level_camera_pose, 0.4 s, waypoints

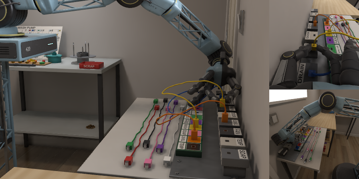R 313 307 1203, -14 48 -86, -98 3 18, 13, tips 0 -20 175, 30 109 169, 0 16 178, -30 109 169. Base. Camera 394, 0 22 97, 100 0 0
R578577551486548414402503518013t500500500i500500500m500500500r500500500 B500500500

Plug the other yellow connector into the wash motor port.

R578577551486548414402503518026t500493500i500513490m500506500r500513490
